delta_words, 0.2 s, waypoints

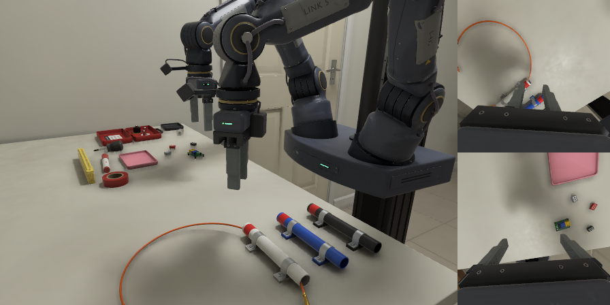R -78 173 812, 0 100 0, -39 0 92, 110. L 14 200 477, 0 100 0, 30 0 95, 36. Camera 305, 0 31 95, 100 1 0

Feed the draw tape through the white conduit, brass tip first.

R right 0 tipaway 0 L up 27 ccw 8
